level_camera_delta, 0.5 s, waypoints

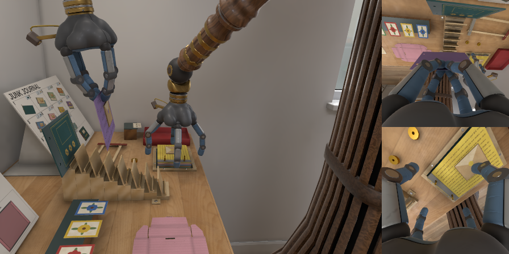R -34 366 862, -2 100 4, 99 1 13, 165, tips 0 -93 179, 92 0 179, 0 92 179, -92 0 179. L -213 132 635, 17 98 7, -83 11 56, 1, tips 0 9 178, 10 0 179, 0 -11 178, -11 -1 179. Base. Camera 434, 2 30 95, 100 -6 0

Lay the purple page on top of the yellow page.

R467399565472497517530t500484499i517500500m500517500r483500500 L521530633526458459499t505475482i474505482m501528480r529502480 B500500500
